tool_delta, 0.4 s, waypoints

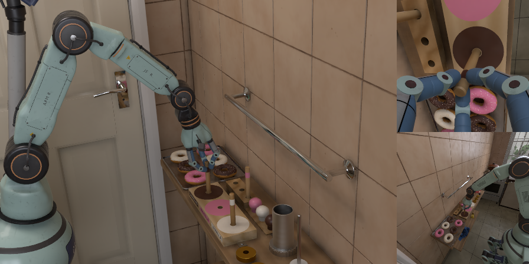R -26 777 1502, 24 97 8, -92 21 32, 9, tips 0 -11 146, 11 6 146, -12 6 146. Base. Camera 903, -3 40 91, 100 7 0

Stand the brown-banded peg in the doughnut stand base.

R501502509500500500491t500510495i488494493m513492492 B500500500
